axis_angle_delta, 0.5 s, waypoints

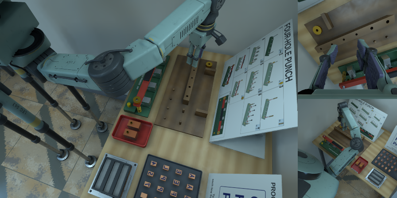R 785 170 135, -1 -1 -100, -51 -86 1, 44. Base. Camera 729 -376 687, -15 50 -85, 98 18 -7

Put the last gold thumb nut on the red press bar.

position: 7.2 7.3 -2.1; rotation: 0.01 -0.03 1.00 22.5
base: 0.0 0.0 0.0
